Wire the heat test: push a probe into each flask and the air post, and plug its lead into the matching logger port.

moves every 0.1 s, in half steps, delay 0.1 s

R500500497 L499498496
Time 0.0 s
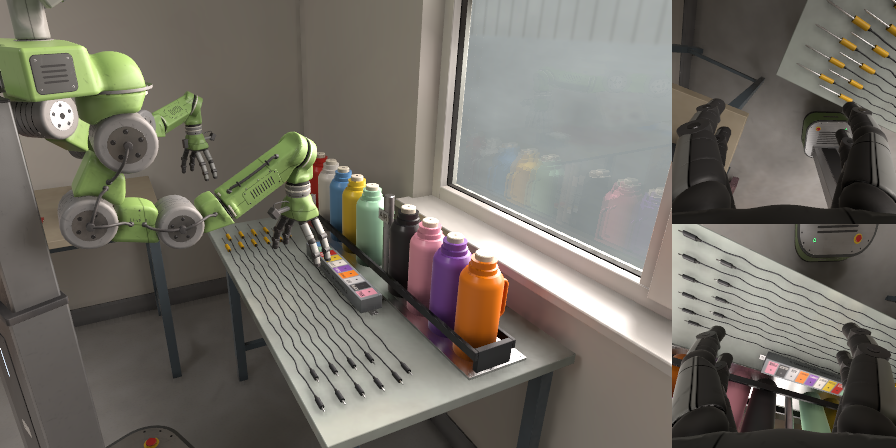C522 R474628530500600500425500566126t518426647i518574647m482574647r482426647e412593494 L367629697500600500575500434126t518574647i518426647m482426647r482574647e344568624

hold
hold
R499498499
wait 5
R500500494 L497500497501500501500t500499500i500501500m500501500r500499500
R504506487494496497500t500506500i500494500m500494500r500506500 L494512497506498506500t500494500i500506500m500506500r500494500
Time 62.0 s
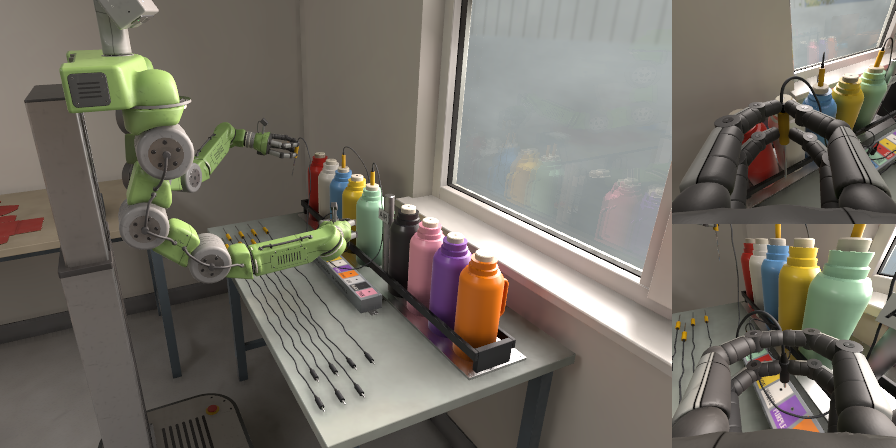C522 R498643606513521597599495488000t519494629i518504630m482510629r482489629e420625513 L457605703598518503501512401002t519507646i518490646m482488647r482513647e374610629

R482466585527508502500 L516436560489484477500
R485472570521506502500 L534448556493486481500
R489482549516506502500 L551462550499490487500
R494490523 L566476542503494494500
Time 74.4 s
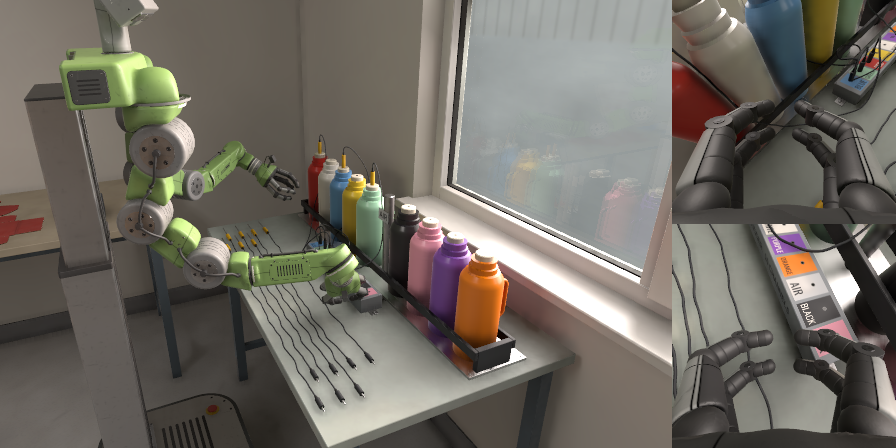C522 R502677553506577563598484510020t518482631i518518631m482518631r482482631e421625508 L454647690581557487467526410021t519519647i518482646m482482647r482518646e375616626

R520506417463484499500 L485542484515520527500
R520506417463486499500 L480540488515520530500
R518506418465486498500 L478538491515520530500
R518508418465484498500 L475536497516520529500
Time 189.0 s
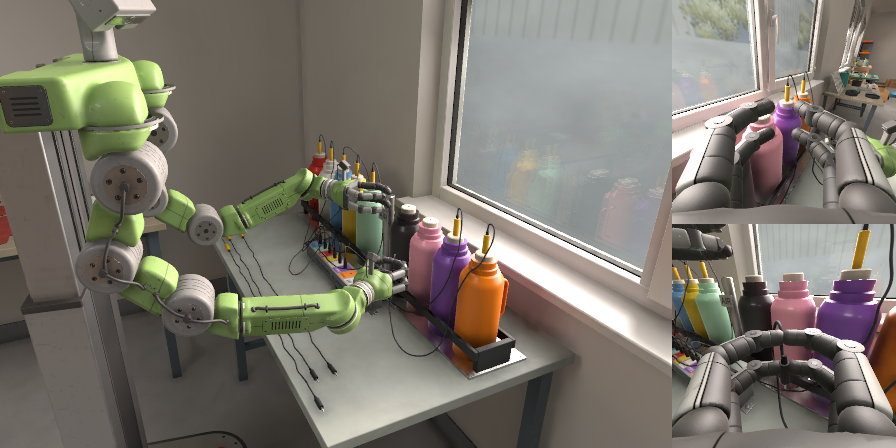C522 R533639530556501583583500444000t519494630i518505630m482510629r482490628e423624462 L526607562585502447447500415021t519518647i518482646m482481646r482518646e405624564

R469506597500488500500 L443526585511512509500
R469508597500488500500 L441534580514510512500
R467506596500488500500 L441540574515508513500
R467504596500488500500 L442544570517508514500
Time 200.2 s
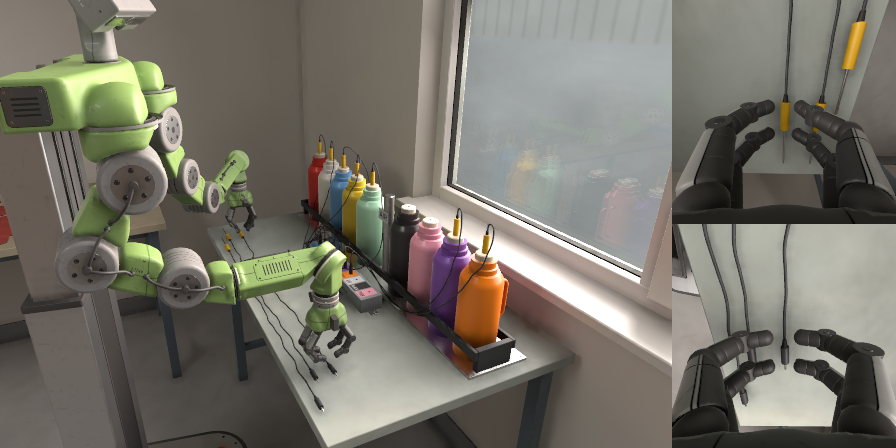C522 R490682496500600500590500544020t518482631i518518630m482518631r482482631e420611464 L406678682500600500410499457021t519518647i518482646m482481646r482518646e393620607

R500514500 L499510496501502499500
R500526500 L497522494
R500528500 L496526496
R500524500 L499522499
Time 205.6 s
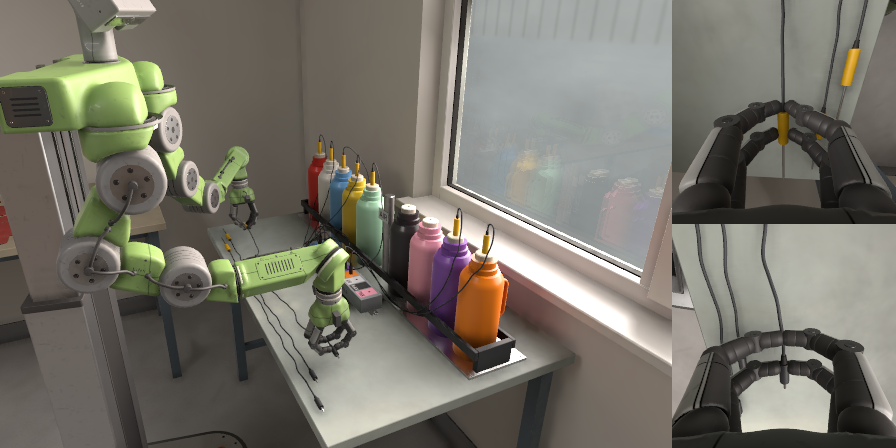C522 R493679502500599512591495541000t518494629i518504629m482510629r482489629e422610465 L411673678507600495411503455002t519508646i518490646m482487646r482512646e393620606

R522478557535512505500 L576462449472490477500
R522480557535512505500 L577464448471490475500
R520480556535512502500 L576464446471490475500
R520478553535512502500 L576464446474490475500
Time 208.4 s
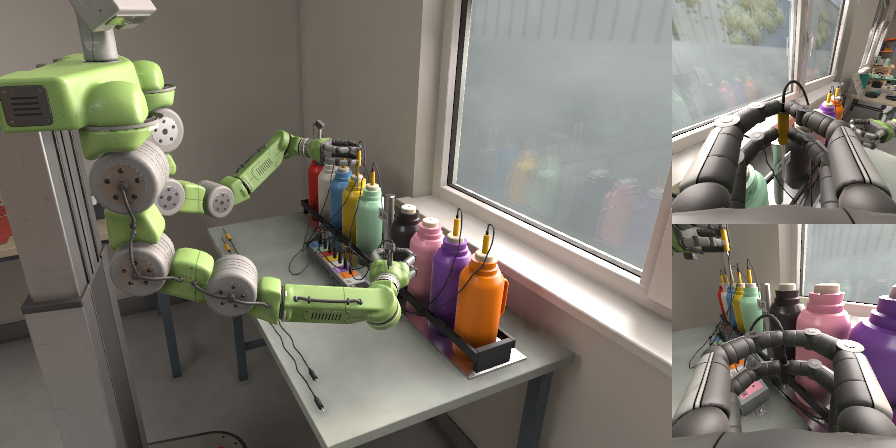C522 R534634534524501597597500476000t518494629i518504629m482510629r482489629e445614463 L513589611592501460460501408002t519508646i518490646m482487646r482512646e407613583

L576496469500474497500
L574500470501474499500
L563500476503478500500
L547500482503482500500
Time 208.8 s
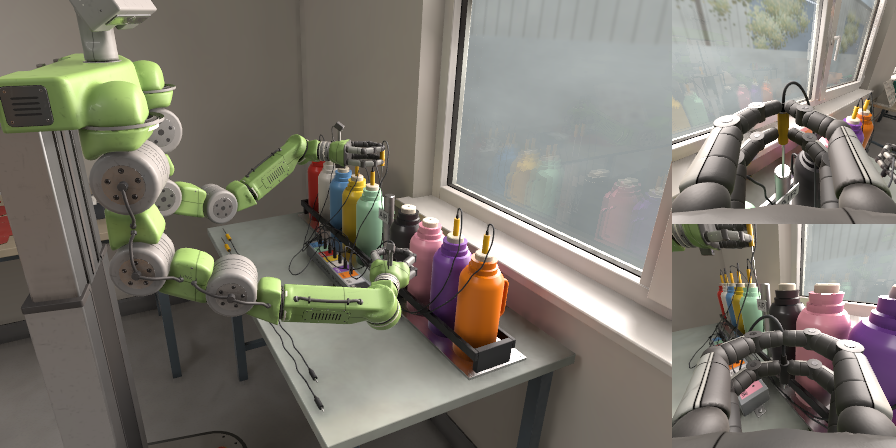C522 R534635534524501597597500476000t518494629i518504629m482510629r482489629e445614463 L530588606597500476476502403002t519508646i518490646m482487646r482512646e411614577

L524502491
L507502496500496500500
L499500499
hold
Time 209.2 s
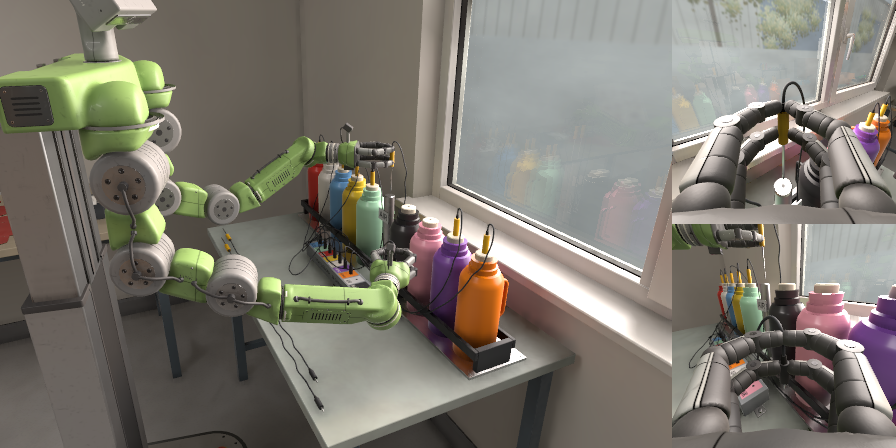C522 R534635534524501597597500476000t518494629i518505629m482510629r482489629e445614463 L535588604598500482482502402002t519508646i518490646m482487646r482512646e413614574

hold
hold
L497500500
hold
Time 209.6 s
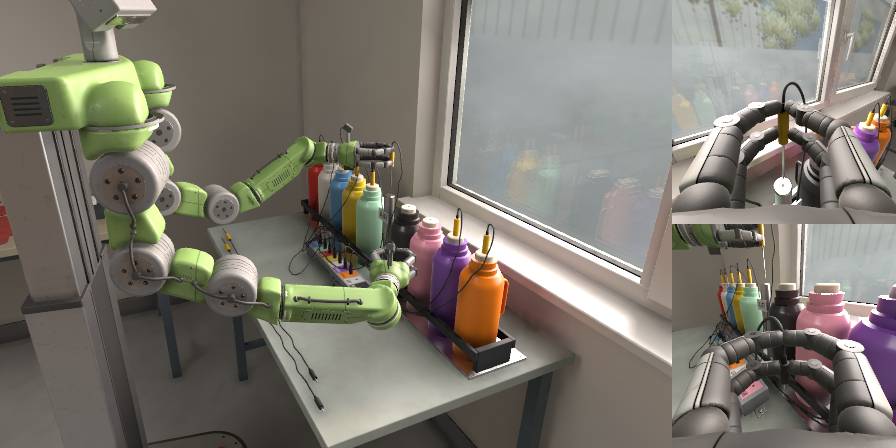C522 R534635534524501597597500476000t518494629i518505629m482510629r482489629e445614463 L535588604598500482482502402002t519508646i518490646m482487646r482512646e413614574

hold
hold
hold
hold
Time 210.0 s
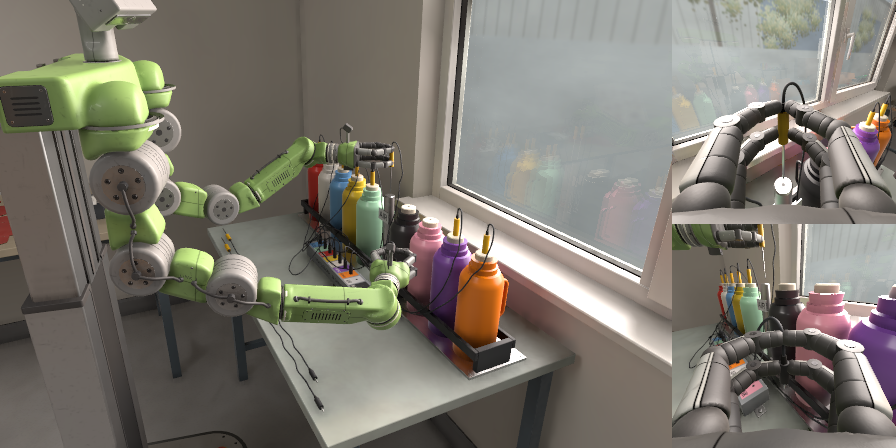C522 R534634534524501597597500476000t518494629i518505629m482510629r482489629e445614463 L535589604598500482482502402002t519508646i518490646m482487646r482512646e413614574

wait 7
L496498499
hold
hold
hold
hold
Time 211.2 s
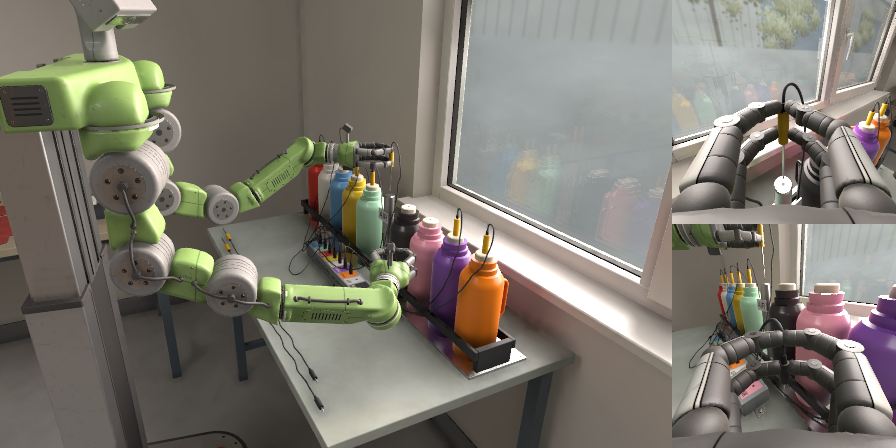C522 R534635534524501597597500476000t518494629i518505629m482510629r482489629e445614463 L535588604598500482482502402002t519508646i518490646m482487646r482512646e413614574

hold
hold
hold
hold
hold
hold
hold
Rt500520483
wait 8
L497504500
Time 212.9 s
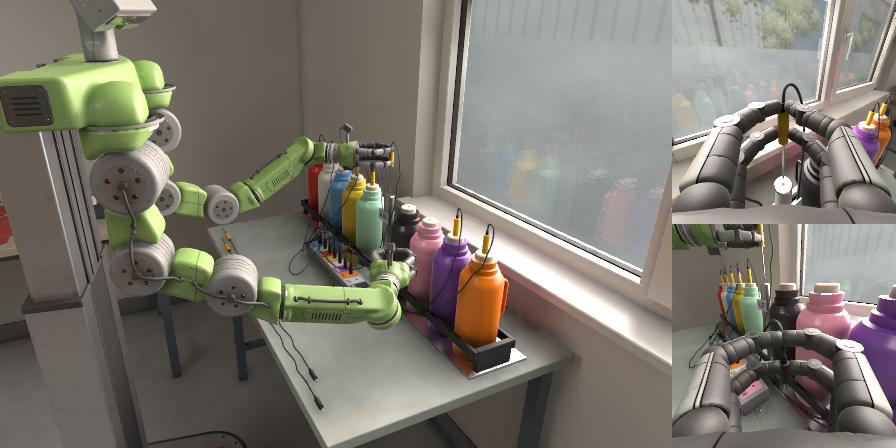C522 R534635534524501597597500476000t518494629i518504629m482510629r482489629e445614463 L535589604598500482482502402002t519508646i518490646m482487646r482512646e413614574

L497510500
L496512499
L496512499
L497510500
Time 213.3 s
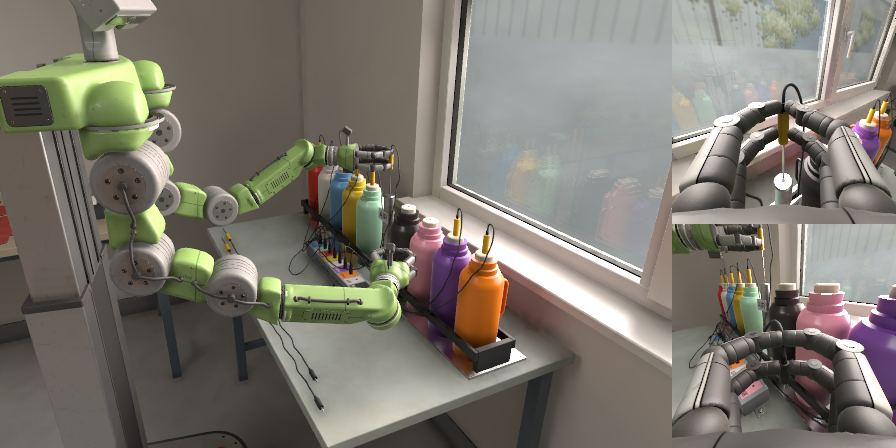C522 R534635534524501597597500476000t518494629i518504629m482510629r482489629e445614463 L535591604598500482482502402002t519508646i518490646m482487646r482512646e412615574

L497510500
hold
hold
hold
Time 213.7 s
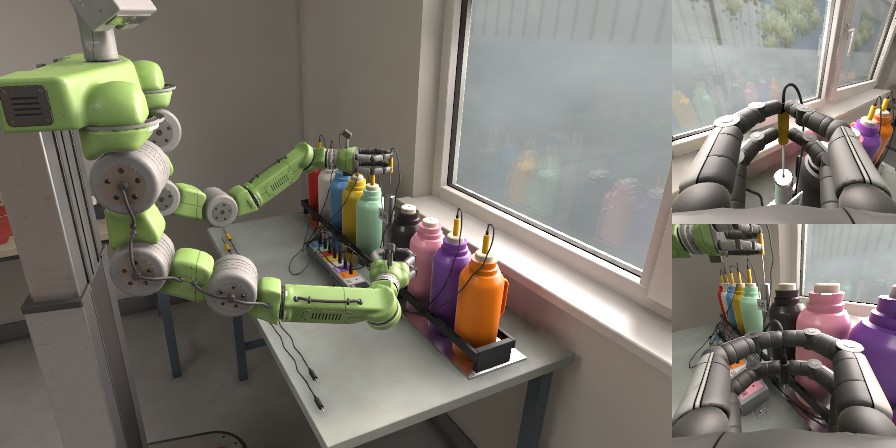C522 R534635534524501597597500476000t518494629i518504629m482510629r482489629e445614463 L534593605598500482482502402002t519508646i518490646m482487646r482512646e412616574

L499498499
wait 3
L499514499t500490495i500515493m500516493r500483493
L499530499t500485492i500522489m500524489r500476489
L499542499t500484492i500523488m500524488r500476488
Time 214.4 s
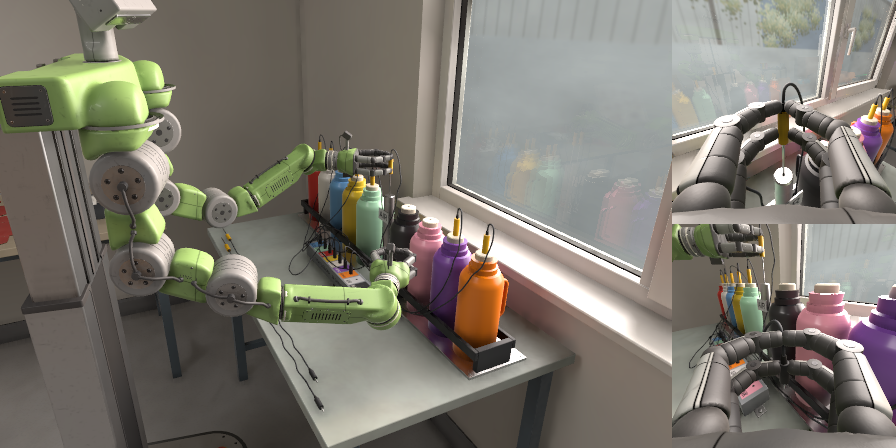C522 R534634534524501597597500476000t518494629i518504629m482510629r482489629e445614463 L535595605598500482482502402001t519507646i518490646m482487646r482512646e412616574

L499546499r500476488
L500548497m500524488
L501554499
L501558499
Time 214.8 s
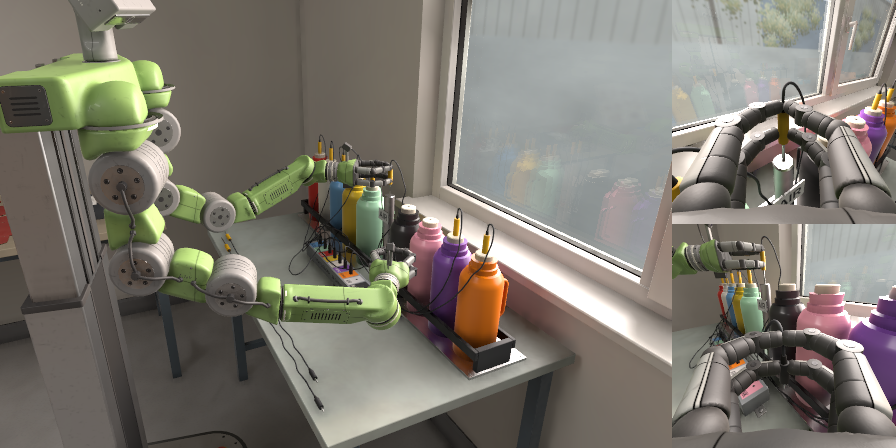C522 R534634534524500597597500476000t518494629i518504629m482510629r482489629e445614463 L534603604598499483483503402000t519506646i518491646m482488646r482511646e411619573

L503556500
L503550497
L501542499
L501528499
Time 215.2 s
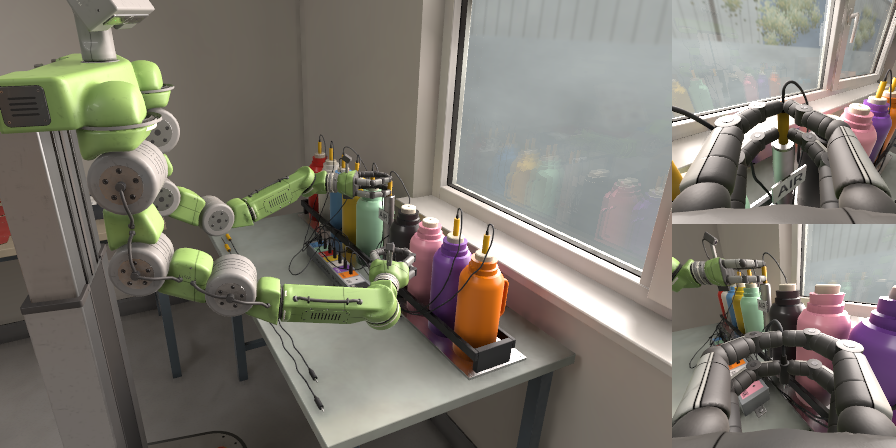C522 R534634534524500597597500476000t518494629i518504629m482510629r482489629e445614464 L534611605598499483483503402000t519506646i518491646m482488646r482511646e410622572

L503526497
hold
hold
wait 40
R495506518500502500500 L501516499
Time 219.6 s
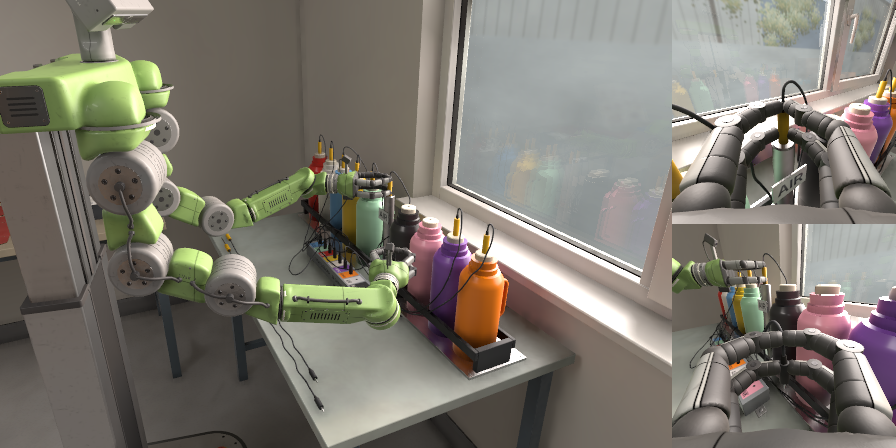C522 R534634534524500597597500476000t518494629i518504629m482510629r482489629e445614464 L534611605598498483483503402000t519506646i518491646m482488646r482511646e410622572

R488510542 L501506499
R478516566500504500500 L501502499
R472518583500506500500 L501498499
R466520591500506500500
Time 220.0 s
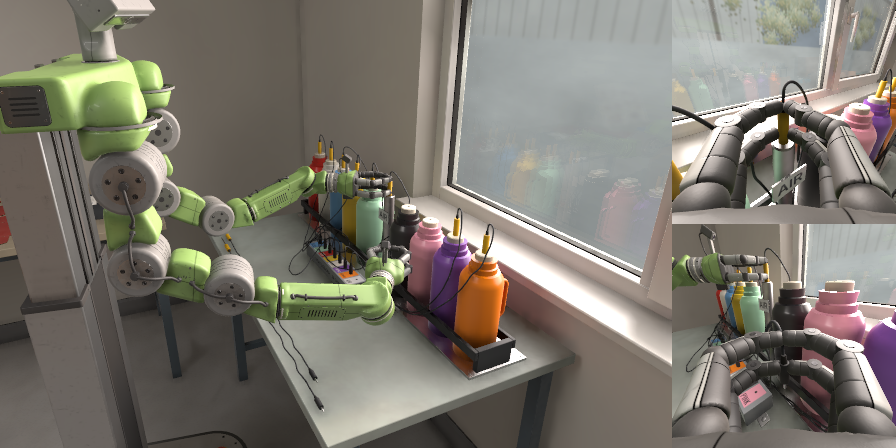C522 R532636542526501597597500474000t518494629i518504629m482510629r482489629e443616466 L534611605598499483483503402000t519506646i518491645m482488646r482511646e410622572

R464518593500504500500
R464520593500506500500
R466520591500506500500
R466524588500506500500
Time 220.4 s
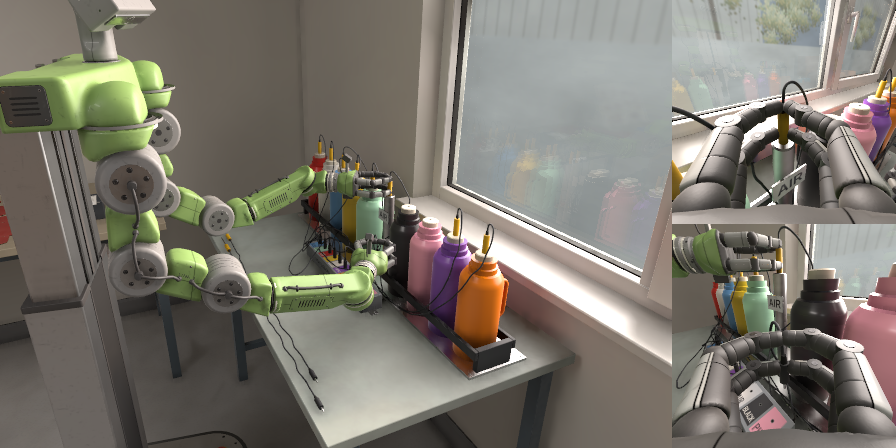C522 R525640562530501596596500470000t518494629i518504629m482510629r482489629e438618472 L534611605598500482482502402000t519506646i518491645m482488646r482511646e410622572

R466528583
R465542562497504500500
R468554539
R474558519
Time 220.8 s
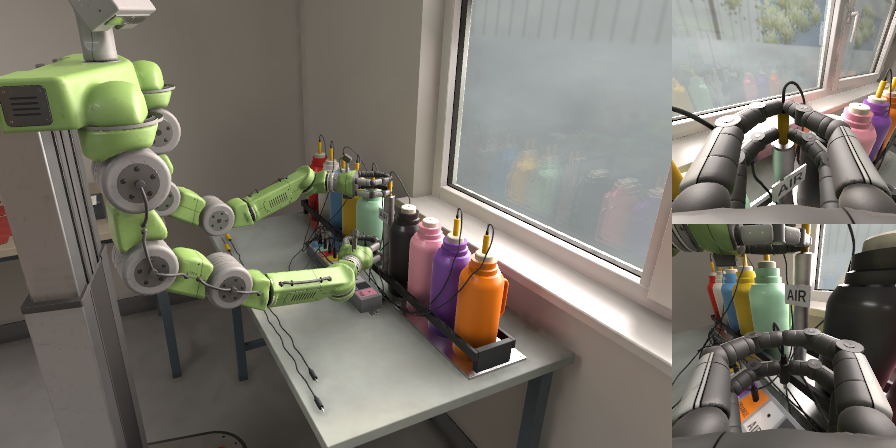C522 R517647580533502594594500467000t518494629i518504629m482510629r482489629e437621479 L534611605598500482482502402000t519506646i518491645m482488646r482511646e410622572

R480556508e507512513
R487548501
R492538500
R496522499
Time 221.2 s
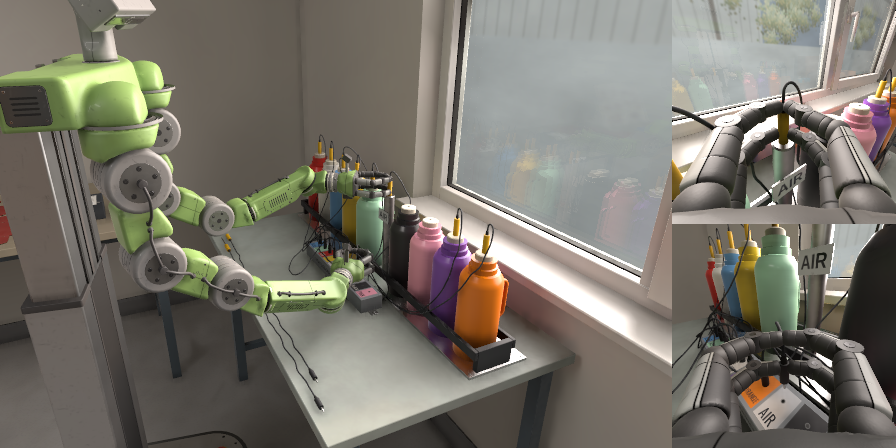C522 R513659583533502594594499467000t518494629i518504629m482510629r482489629e437624482 L534611605598500482482502402000t519506646i518491645m482488646r482511646e410622572

hold
hold
hold
hold
R500500500
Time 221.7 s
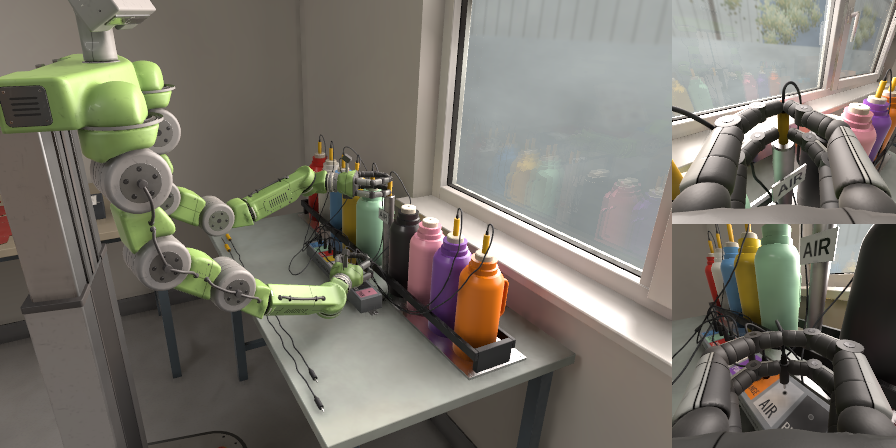C522 R513662583533502594594499467000t518494629i518504629m482510629r482489629e438624482 L534611605598500482482502402000t519506646i518491645m482488646r482511646e410622572

hold
hold
hold
hold
hold
hold
hold
hold
Lt499488494i500518491m500520491r500480491
Lt499490495i500516493m500517492r500482492
Lt500491496i500514494m500515494r500484494
Lt500492496i500512495m500514494r500486494
Lt500493497i500511496m500513495r500487495
Li500510496m500512495
Lr500488495
Lt500493497i500510496m500511496
Li500509496
Lt500494497r500489496
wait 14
R499506496501500501500
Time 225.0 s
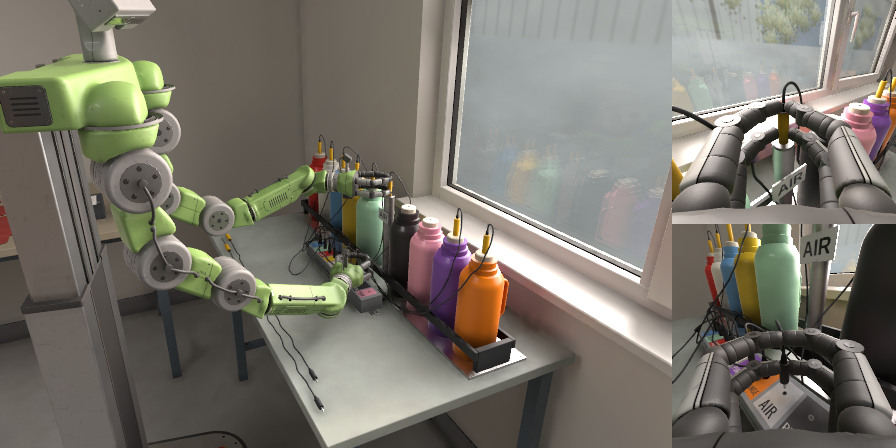C522 R513663583533502594594499467000t518494629i518504629m482510629r482489629e438624482 L534611605598500482482502402001t519507646i518491646m482488646r482512647e410622572

R499512493
R499516493
R500512497 Lm500510496
R500510497
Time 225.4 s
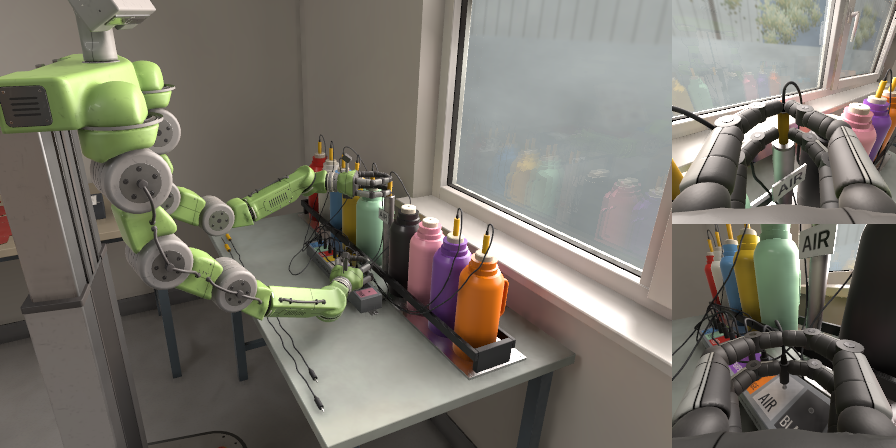C522 R513665582533502594594500467000t518494629i518504629m482510629r482489629e439625483 L534611605598500482482502402001t519507646i518491646m482488646r482512647e410622572

R499506496
hold
hold
R496514496
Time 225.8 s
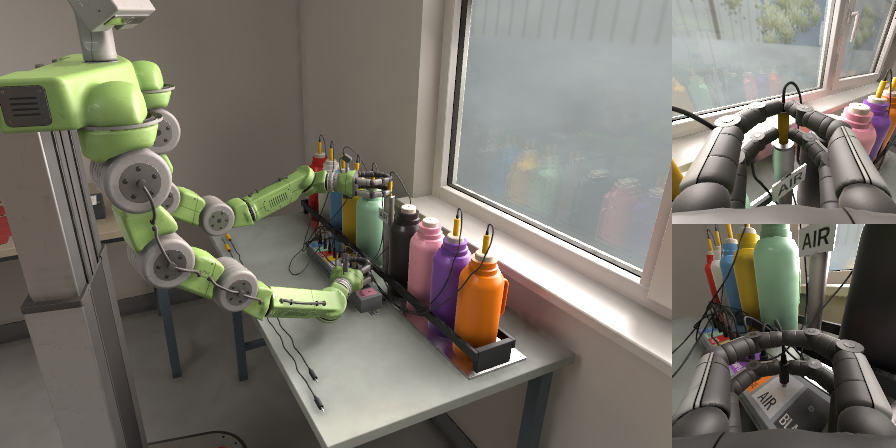C522 R513665582533501594594500467000t518494629i518504629m482510629r482489629e439625483 L534611605598500482482502402001t519507646i518491646m482488646r482512647e410622572

R494526494
R494530494
R493536493
R494528494
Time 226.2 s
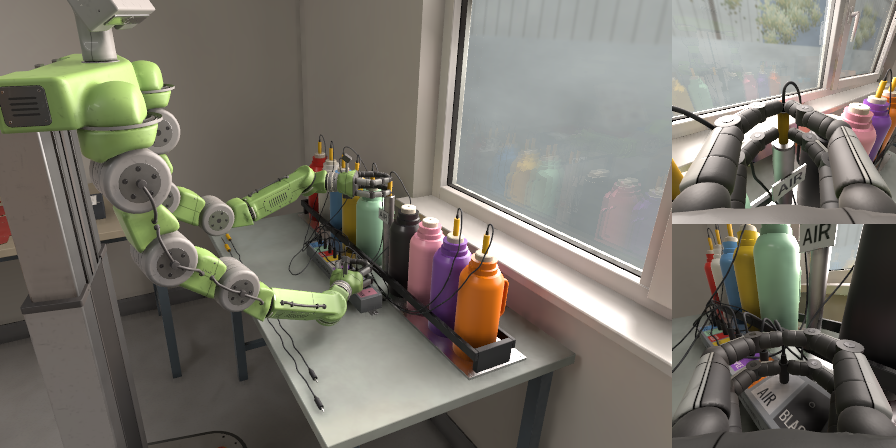C522 R512668582533501594594500467000t518494629i518504629m482510629r482489629e440625484 L534611605598500482482502402001t519507646i518491646m482488646r482512647e410622572

hold
Rr500530476
hold
hold
R496518496
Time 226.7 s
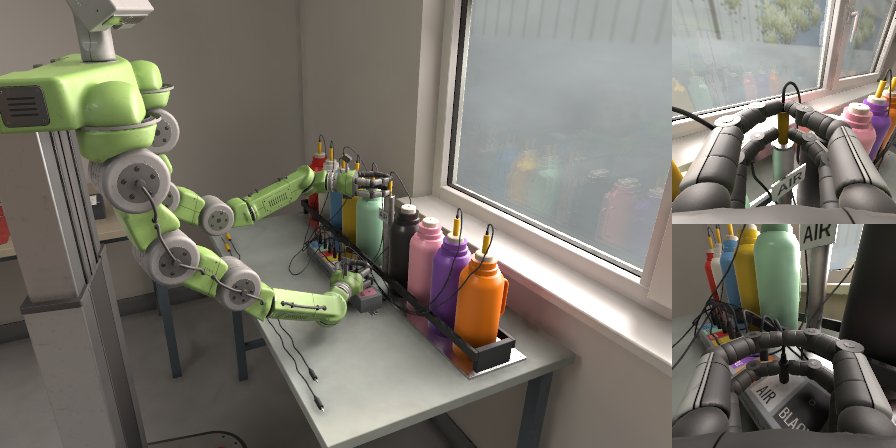C522 R512668582533500594594499467000t518494629i518504629m482510629r482489629e441625484 L534611604598500483483502402001t519507646i518490646m482487646r482512647e410622572

R497508497
R497502497
R500498497m500471476
hold
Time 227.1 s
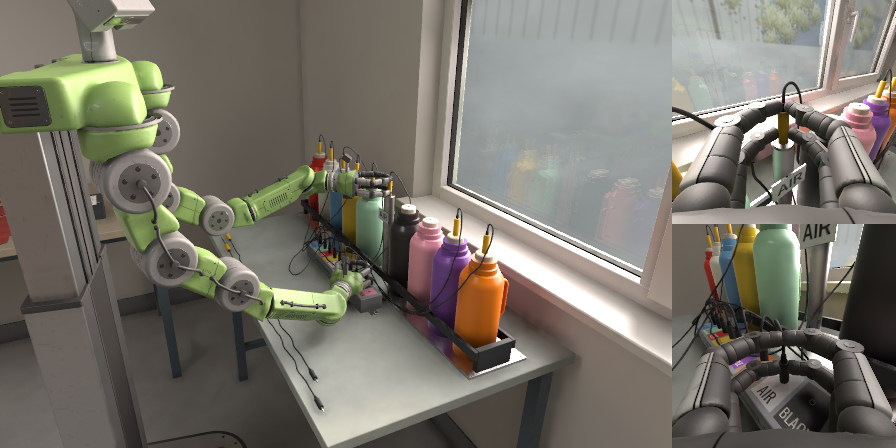C522 R512668582533502594594500467000t518494629i518504629m482510629r482489629e440625483 L534611605598500482482502402001t519507646i518491646m482487646r482512647e410622572

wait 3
Rt501520484i500471474m500471477r500529477 Li500508497
Rt501513489i500479482m500478484r500523484 Lt500498498i500504498m500507497r500493497
Rt500500497i500497495m500494496r500507496 Lt500505500i500497500m500500499r500501499
R499498499t500490500i500511500m500506501r500495501 Lt500510501i500492501m500495500r500505500
Rt500489501i500514501m500509502r500493502 Lt499510501i500491501m500494500r500506500
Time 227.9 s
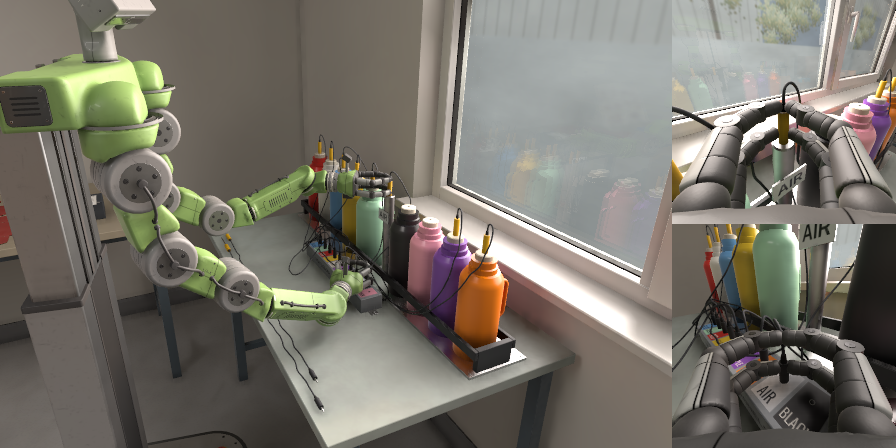C522 R512668582533502594594500467000t518492630i518505629m482510629r482489629e440625483 L534611605598500482482502402003t519509646i518490646m482487646r482513646e410622572

R500498500501500499500t500489502i500515502m500509502r500492502 Lm500494501r500506501
R499498499t500495501i500507501 Li500497500m500497500r500503500
Rt500499500m500501500r500499500 Lm500499500r500501500
Rt500501500i500499500
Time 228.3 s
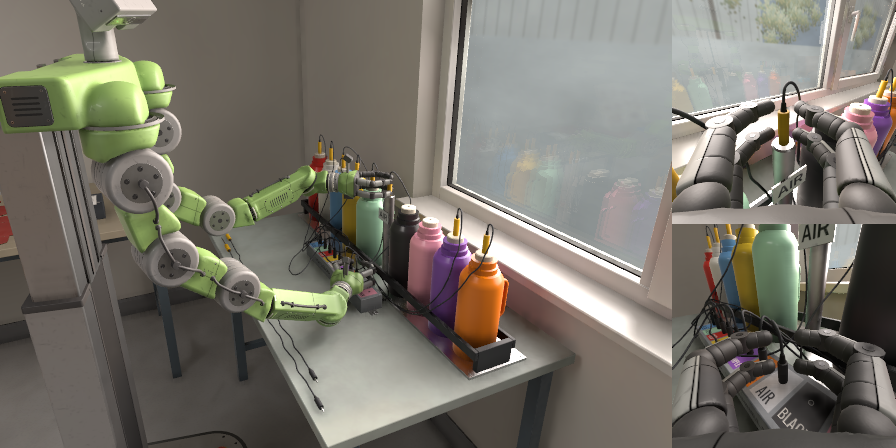C522 R513668582533501594594500467022t518481630i518519630m482518631r482481631e440626483 L535611605598500482482502402021t518518647i518481647m482481647r482519647e410622572

Rm500499500 Lm500501500
Re497512497 Le501498501
hold
hold
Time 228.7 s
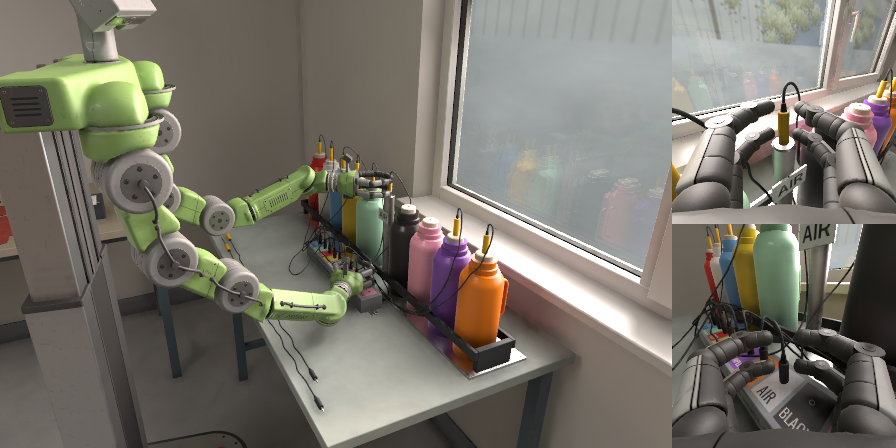C522 R513668582533501594594500467021t518482630i518518630m482518631r482482631e439627483 L535611605598500482482502402021t518519647i518482646m482482646r482519647e410621572

R496490490 L487496498
R489482474 L467494504
R482478453496498501500 L447492512500502500500
R477480436489496500500 L433490523500506500500
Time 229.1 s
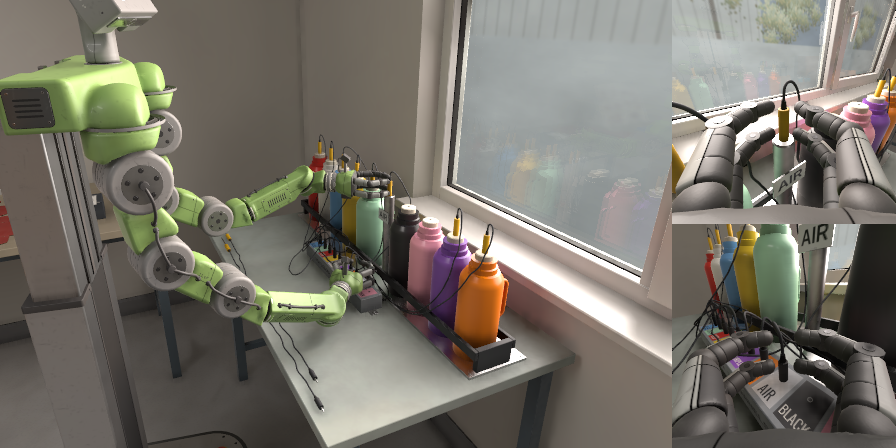C522 R512666580533501594594500467020t518482630i518518630m482518631r482482631e436628480 L532611605598500483483502402021t518519647i518482646m482482646r482519647e408622572

R477490427482492498500 L426492535500514500500
R480504428473488498500 L423492552499520501500
R484514429468486498500 L422494564499524501500
R484518429465486498500 L421498565499528501500
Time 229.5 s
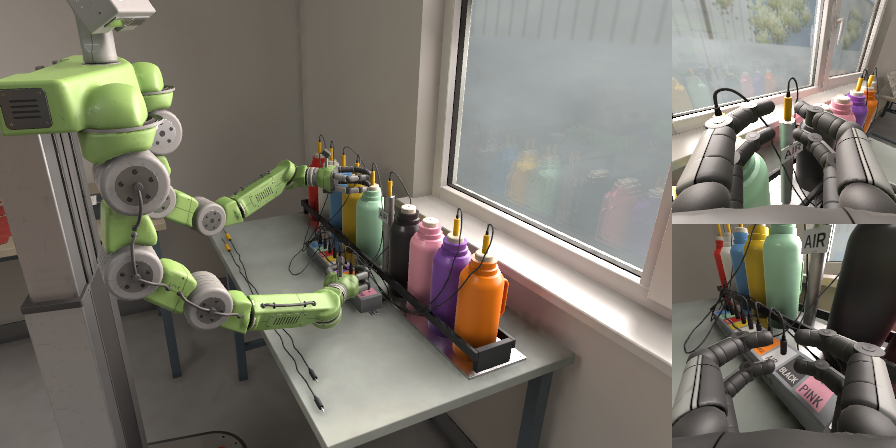C522 R507665565528514595596495472020t518482630i518518630m482518631r482482631e427627470 L516609612597500474474502403021t518519647i518482646m482482646r482519647e403622574

R483518428463486499500 L418504562503528503500
R482518426463486499500 L414512558507526507500
R480518425465486498500 L416526548511524512500
R480518425466486499500 L419542537517522517500
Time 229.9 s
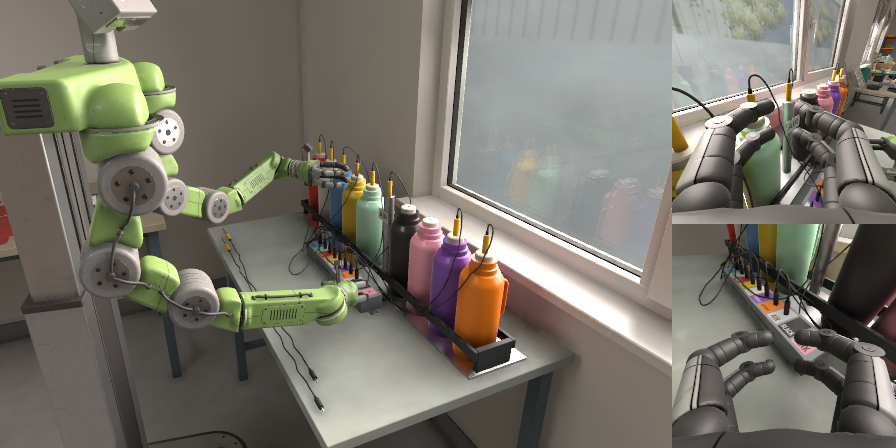C522 R504669550519539590598488484020t518482630i518518630m482518631r482482631e423623465 L499611625590504456456502410021t518519647i518482646m482482646r482519647e403618587

R482516426465486501500 L425556526521520522500
R482516423463486499500 L432566516524516524500
R480514422463486499500 L436572509526514525500
R479512420463484499500 L436574503528512526500
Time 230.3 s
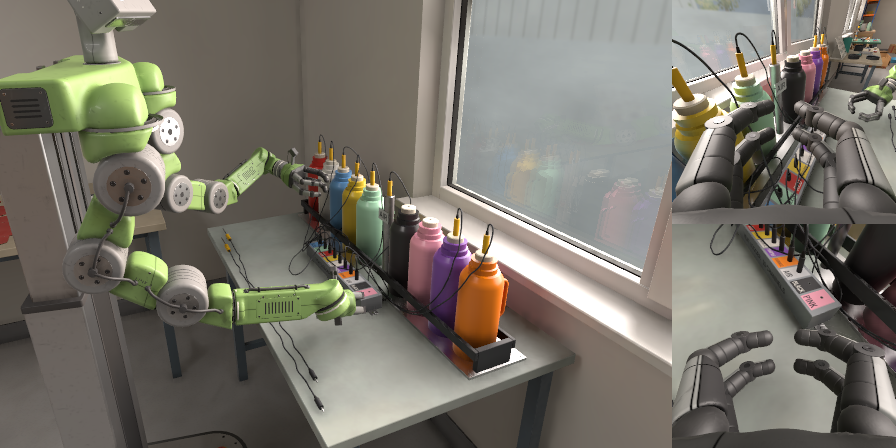C522 R500674533512561579599485497020t518482630i518518630m482518631r482482631e420619462 L482623631581522446444507418021t518519647i518482646m482482646r482519647e401615594

R479512420463484499500 L438574502528512526500
R479512418463486499500 L439572503528512526500
R477512416465486498500 L439568506528512526500
R476510415463484499500 L436566506528512526500
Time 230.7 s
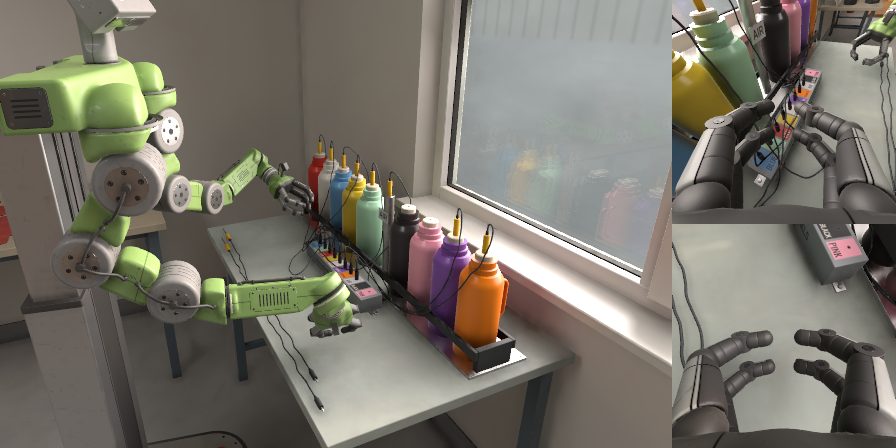C522 R495677515506579561598485511020t518482630i518518630m482518631r482482631e417616461 L469640632570547447435511425021t518519647i518482646m482482646r482519647e398616594

R478508413465484501500 L433560509529512525500
R478508410465486501500 L429556513528512523500
R475510410463486499500 L426550516526510525500
R476508412463484499500 L423546518528510526500
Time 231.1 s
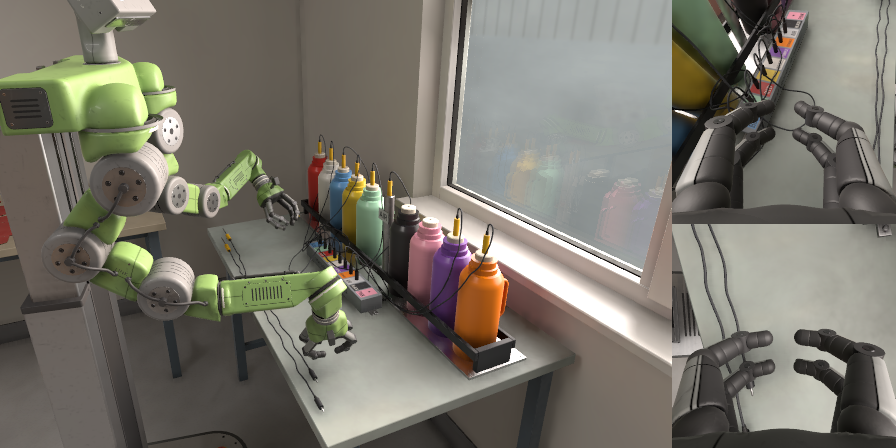C522 R491679496501592539596488524020t518482630i518518630m482518631r482482631e414613459 L454655635555569453427513433021t518519647i518482646m482482646r482519647e395618591

R476510412463484499500 L419540523528512526500e489496486
R478510413463486499500 L416536525528512526500
R479510423469488499500 L415532527528512526500
R483508442476490501500 L413532528528510526500
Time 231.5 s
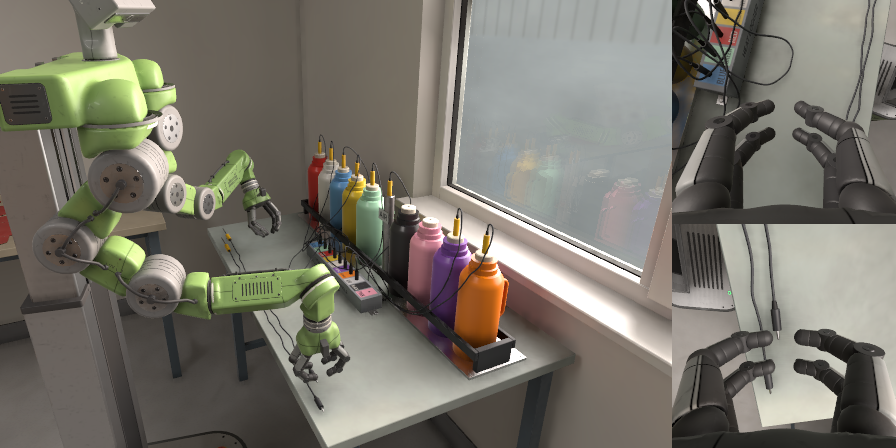C522 R486681476500599513593495536020t518482630i518518630m482518631r482482631e410612459 L436664640537586465419512442021t518519647i518482646m482482646r482519647e392618588

R489504463484492501500 L413530531528510523500
R493504484 L413530531528512523500
Re500504500 L412528530528512526500e488522479
R499500499 L412528530528510526500
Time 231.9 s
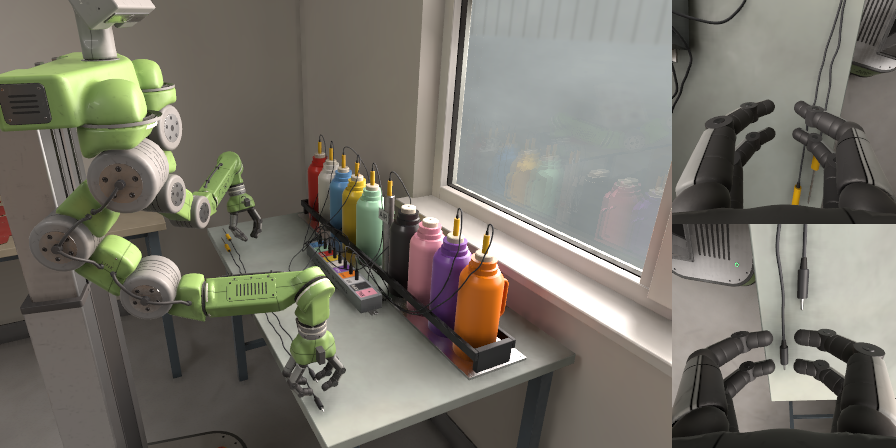C522 R484682467500600501591500541020t518482630i518518630m482518631r482482631e408612458 L417672647519596482413507451021t518519647i518482646m482482646r482519647e389624585

L425526526525508523500
L443518519519508517500
L464510512513506510500
L486504505507502504500
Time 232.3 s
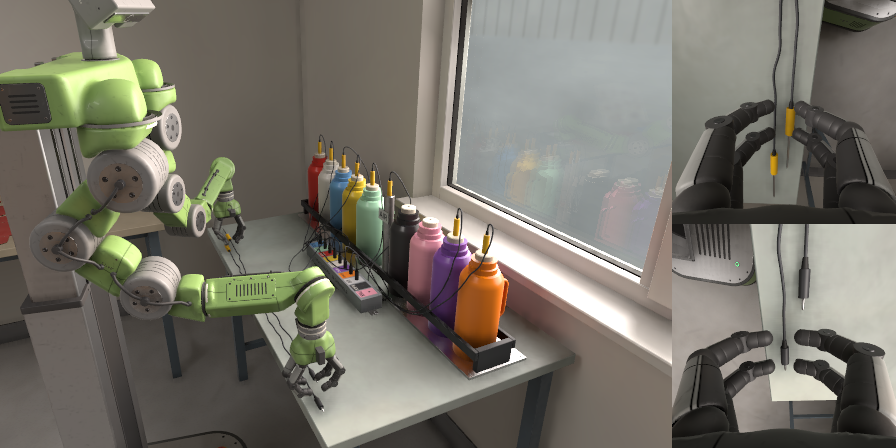C522 R484682467500600501591500541020t518482630i518518630m482518631r482482631e408612458 L400677653502600497409501458021t518519647i518482646m482482646r482519647e387629580

hold
hold
hold
L499498499
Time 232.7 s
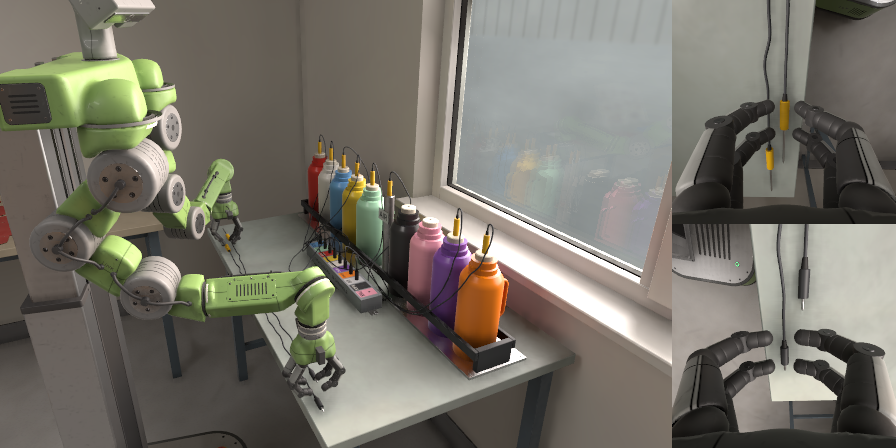C522 R484682467500600501591500541020t518482630i518518630m482518631r482482631e408612458 L398678654500600500409500459021t518519647i518482646m482482646r482519647e387630579

R499506499499500499500 L499506499
R500520500 L500518497
R500528500499500499500 L499526496
R499528499 L500524497
R499524499 L500522497
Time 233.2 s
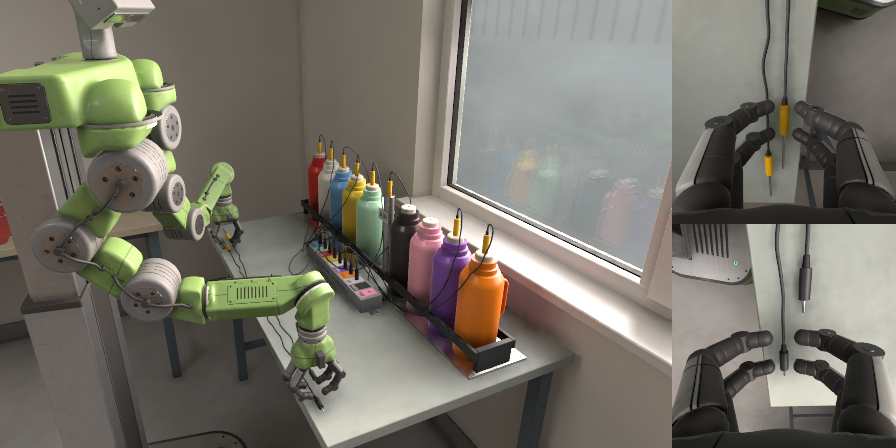C522 R484686468500600500591500541020t518482630i518518630m482518631r482482631e408614458 L398682654500600500409500459021t518519647i518482646m482482646r482519647e387630579

R499520499 L500518497
R499514499 L499512499
hold
hold
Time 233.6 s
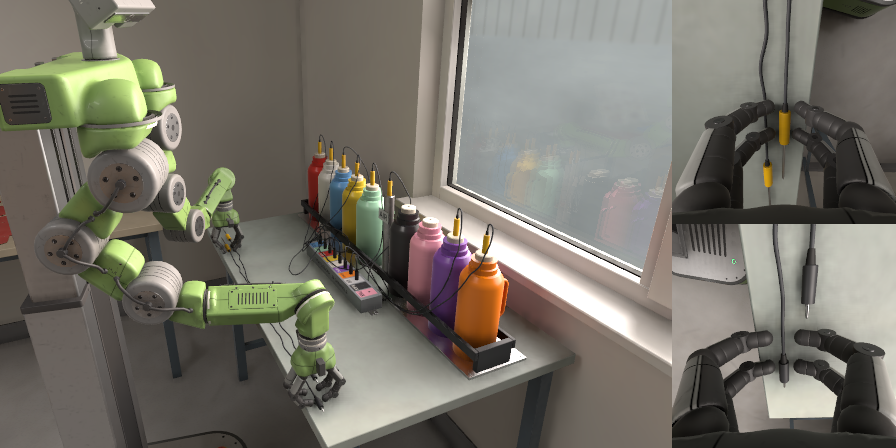C522 R484690468500600500591500541020t518482630i518518630m482518630r482482630e408615458 L398686654500600500409500459021t518519647i518482646m482482646r482519647e387631578

R499500499 L500498497t501500500
R497496500t500500501 L499496496
R497496503 L500496494
R497498503 L500498492
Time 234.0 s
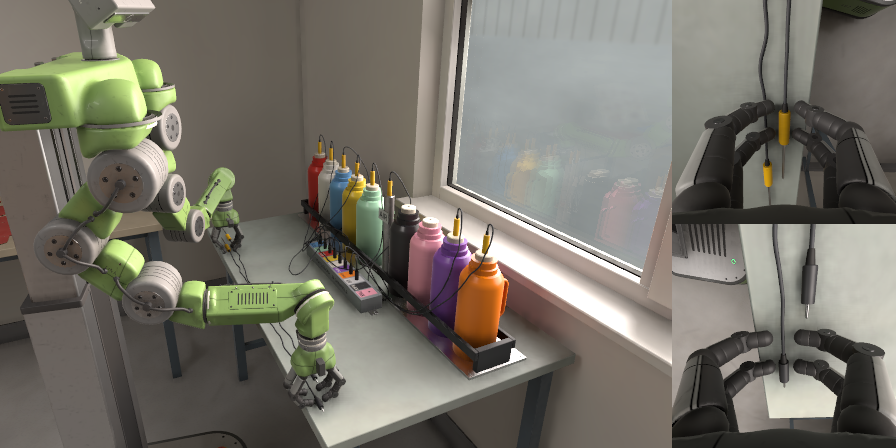C522 R484690468500600500591500541020t518482630i518518630m482518630r482482630e408615458 L398685654500600500409500459021t519518646i518482646m482482646r482519646e387631578

R496502501 L500502494
R497504500 L500504497
R499504499
L500502497499500499500
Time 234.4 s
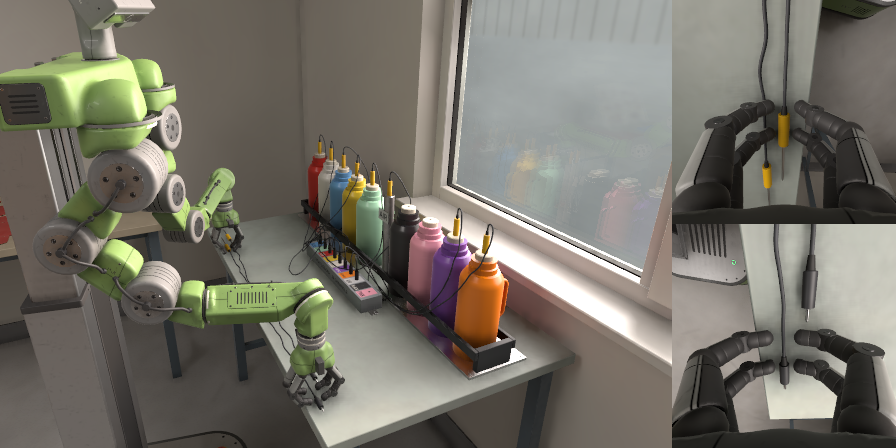C522 R483690468500600500591500541020t518482630i518518630m482518631r482482630e408615458 L398686653500600500409500458021t519518646i518482646m482482646r482519646e387632577

Lt499500500r500499500
hold
hold
Rt501500500e497508500
